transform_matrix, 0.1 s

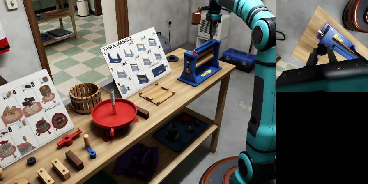R 610 -422 229, 0 -1 -100, -75 66 0, 31. Base. Camera -119 894 765, 61 -57 -55, -70 -71 -4
matrix: -0.659 -0.752 -0.001 0.610 -0.752 0.659 -0.006 -0.422 0.005 -0.003 -1.000 0.229; gripper: 0.031
base: 0.000 0.000 0.000

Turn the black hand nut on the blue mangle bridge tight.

matrix: -0.975 -0.221 0.007 0.609 -0.221 0.975 -0.006 -0.422 -0.005 -0.008 -1.000 0.229; gripper: 0.001
